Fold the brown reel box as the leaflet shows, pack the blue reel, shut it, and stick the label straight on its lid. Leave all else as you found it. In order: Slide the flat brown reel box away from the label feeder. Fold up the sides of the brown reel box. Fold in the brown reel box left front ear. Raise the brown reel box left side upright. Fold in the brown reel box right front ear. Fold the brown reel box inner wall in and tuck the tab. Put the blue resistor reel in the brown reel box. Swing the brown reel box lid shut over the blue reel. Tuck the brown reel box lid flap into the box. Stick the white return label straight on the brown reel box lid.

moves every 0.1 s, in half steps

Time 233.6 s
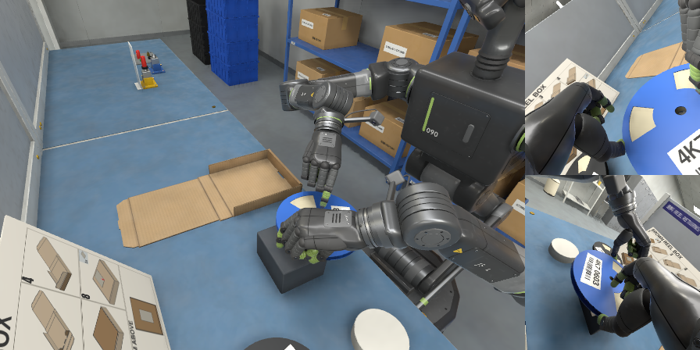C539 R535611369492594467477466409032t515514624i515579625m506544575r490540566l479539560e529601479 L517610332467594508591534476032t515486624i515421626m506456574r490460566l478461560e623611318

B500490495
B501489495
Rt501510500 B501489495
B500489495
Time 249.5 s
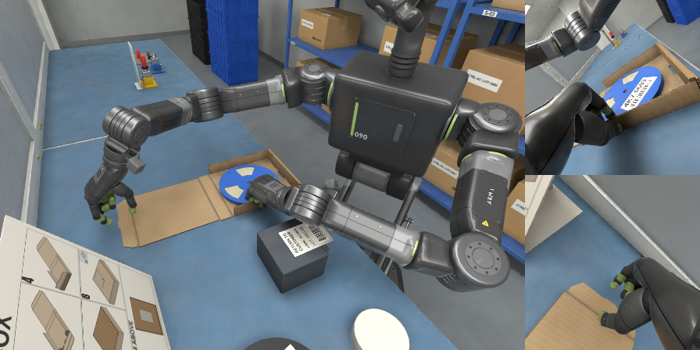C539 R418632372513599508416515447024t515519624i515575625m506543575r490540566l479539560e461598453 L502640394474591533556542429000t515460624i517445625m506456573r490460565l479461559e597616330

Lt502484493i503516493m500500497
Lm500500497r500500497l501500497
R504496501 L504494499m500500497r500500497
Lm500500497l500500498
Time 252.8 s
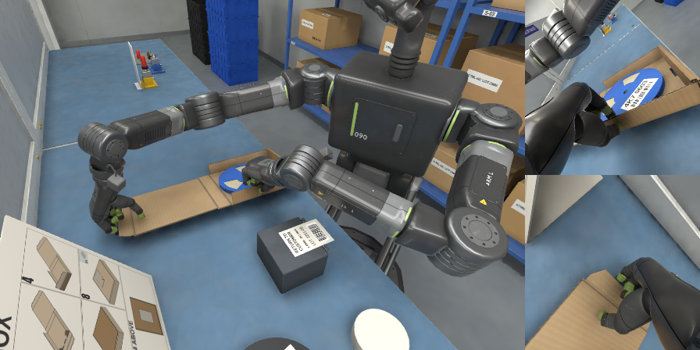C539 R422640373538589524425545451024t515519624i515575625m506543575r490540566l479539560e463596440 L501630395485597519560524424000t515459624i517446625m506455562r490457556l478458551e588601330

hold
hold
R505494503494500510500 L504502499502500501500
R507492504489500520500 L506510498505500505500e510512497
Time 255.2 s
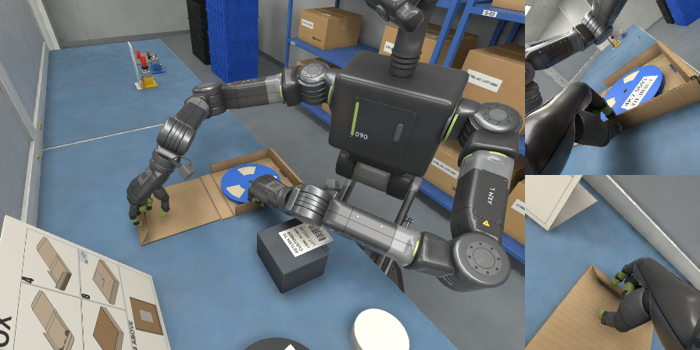C539 R434641380504600502415505447026t515522625i515583625m506543573r490540564l479539558e461602471 L503640394474591534556542429000t516459624i517446625m506455562r490457556l478458551e597617330

R507512502512500482500
R507512502508500490500t500499500i501493500
R507512502
hold
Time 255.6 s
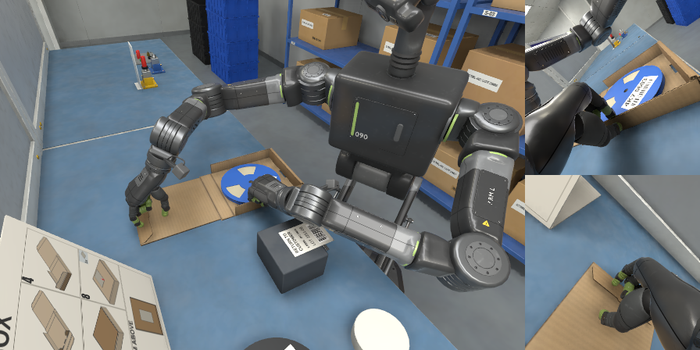C539 R434641380509599505416510447027t515521625i514583625m506543573r490540564l479539558e461602468 L503640394474591534556542429000t516459624i517446625m506455562r490457556l478458551e597617330

hold
hold
hold
hold
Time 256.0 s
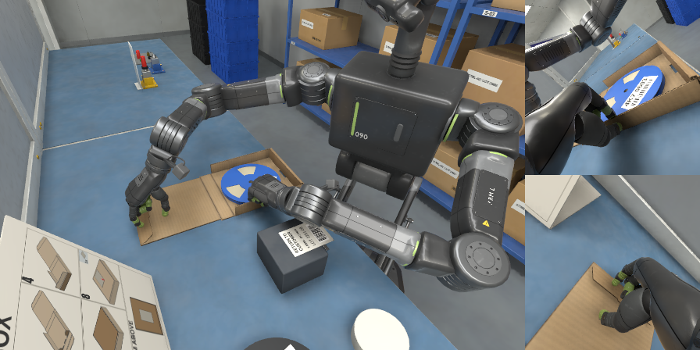C539 R434641380509599505416510447027t515521625i514583625m506543573r490540564l479539558e461602468 L503640394474591534556542429000t516459624i517446625m506455562r490457556l478458551e597617330

hold
hold
hold
hold
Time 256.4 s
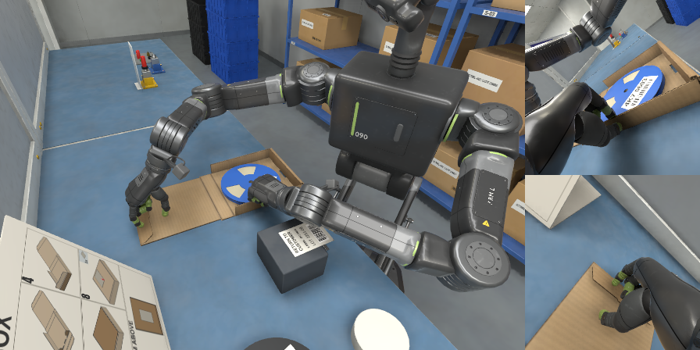C539 R434641380509599505416510447027t515521625i514583625m506543573r490540564l479539558e461602468 L503640394474591534556542429000t516459624i517446625m506455562r490457556l478458551e597617330

hold
hold
hold
hold
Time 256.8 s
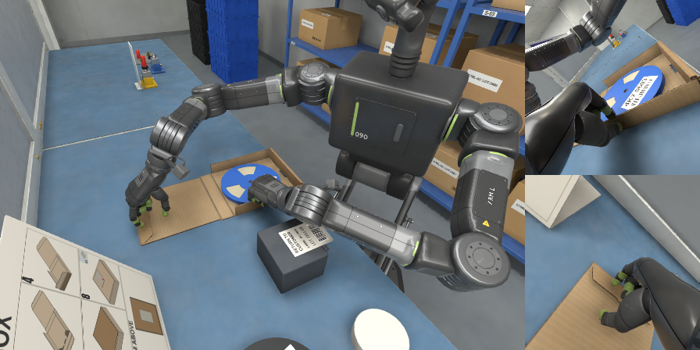C539 R434641380509599505416510447027t515521625i514583625m506543573r490540564l479539558e461602468 L503640394474591534556542429000t516459624i517446625m506455562r490457556l478458551e597617330

hold
hold
hold
hold
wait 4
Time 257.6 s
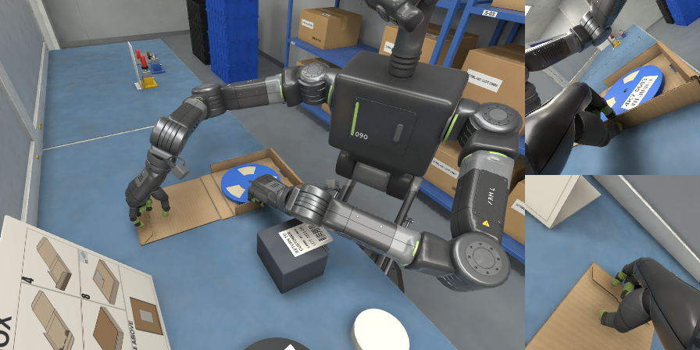C539 R434641380509599505416511447027t515521625i514583625m506543573r490540564l479539558e461602468 L503640394474591534556542429000t516459624i517446625m506455562r490457556l478458551e597617330

hold
hold
hold
hold
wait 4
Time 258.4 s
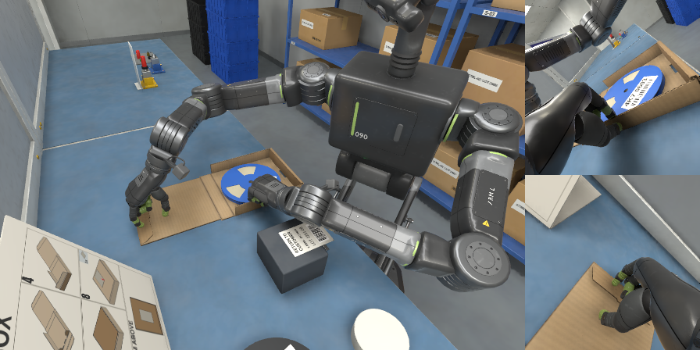C539 R434641380509599505416511447027t515521625i514583625m506543573r490540564l479539558e461602468 L503640394474591534556542429000t516459624i517446625m506455562r490457556l478458551e597617330

R505504503494500510500
R503500503488500524500t500504499i501489499m500500499r500500499
R502496506481500532500t501508498i502485499m500500497r500500498l500501498
R499492504481500532500i501489499m500500497r500500497l500500497
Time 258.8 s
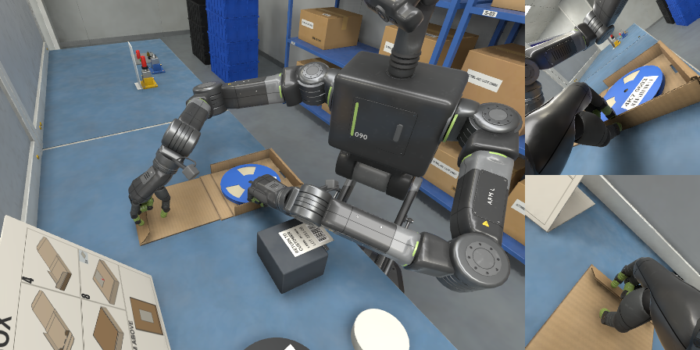C539 R434641380498600499415498447023t515523624i515578625m506543572r490540564l479539558e462602473 L502640394474591534556542429000t516459624i517446625m506455562r490457556l478458551e597617330

R492490502482500527500t500503500m500500497r500500497l500500498
R482490496485498523500m500500497r500500497l500500498
R469492494t499502500i500496500m500500497r500501498l500501498
R460496490500500500500t500504500i500496500
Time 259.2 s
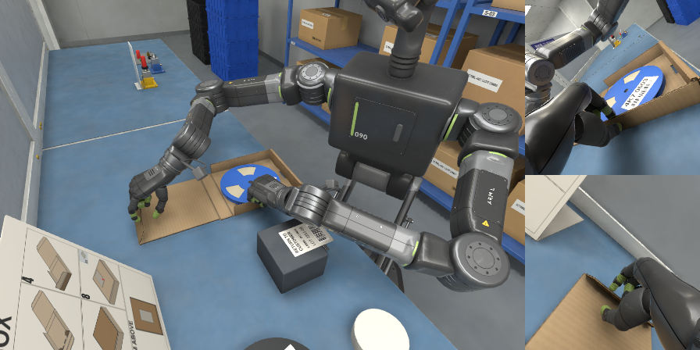C539 R429640379480597487418476448014t515528624i516569624m506544567r490540560l479540554e462603478 L502640394474591533556542429000t516459624i517446625m506455562r490457556l478458551e597617330

R460498484508500490500t500505499i500495499m500501499l500501499 Lt504486495
R468500480510500485500t501506499i501494499m500501499r499501499
R482500488507500488500t500497501i500502501m500500508r500499507l500499506
R495498495t499497502i499500502r500499507
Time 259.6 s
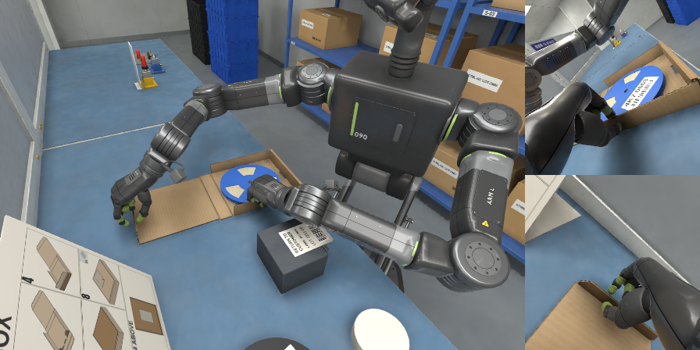C539 R422640376488599492416486447006t516533623i516565624m506544568r490541561l478540555e462603471 L502640394474591533556542429000t516459624i517446625m506455562r490457556l478458551e597617330

R502496501i499500501
Rt500502500m500500501r500500501
Rt500500499m500500501
R501498504500502500500t500506500i500495500
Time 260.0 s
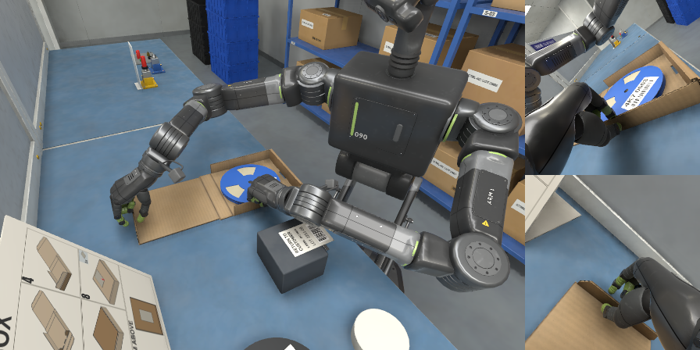C539 R422640376488599492416486447008t515531624i515565625m506543574r490540566l478539559e462603471 L502640394474591533556542429000t516459624i517446625m506455562r490457556l478458551e597616330

R500498508500504500500t500504500
R498496509i500495500
Rt500504500i501495500
Ri501495500
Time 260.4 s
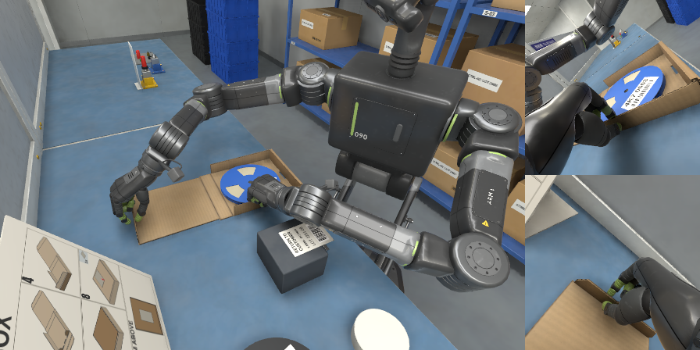C539 R422640377488599492415486448000t515536624i516558626m506543575r490540566l478539559e462603472 L502640394474591533556542429000t516459624i517446625m506455562r490457556l478458551e597617330

Rt500504500i501495500
R507482502498500507500t500505500i500495500
R514454507489500520500t500503500i500495500
R520430511483500529500t500502499i500497499m500500499e501480537
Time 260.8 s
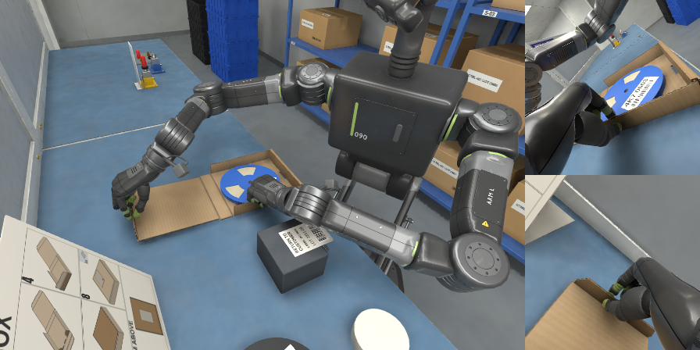C539 R423634378480597488417476449000t515539625i516555626m506543575r490540566l478539559e462602474 L502640394474591533556542429000t516459624i517446625m506455562r490457556l478458551e597617330

R524424512481500532500t500506498i501493497m500500497r500501498l501500499
R528426513481500532500t501510496i502489495r500500497l501500497
R533430514480500532500t501512495i501492496m500500497r500500497
R538432517480500532500t501513495i501494496m500500497r500500497l501500497
